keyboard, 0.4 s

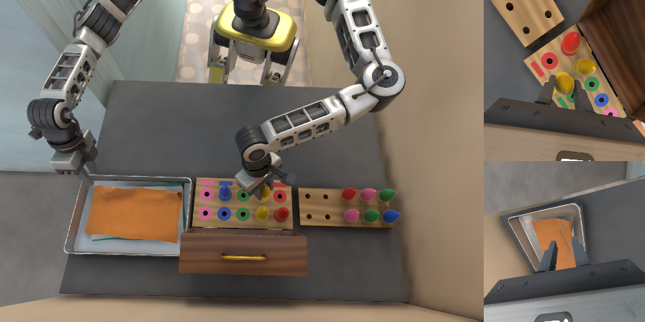R -389 672 222, -1 95 -32, 2 32 95, 28. L 77 688 187, 21 95 -23, -74 0 -67, 34. Base. Camera 1561, 2 93 37, 100 -2 0

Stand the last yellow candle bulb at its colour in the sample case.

L> f16 x2
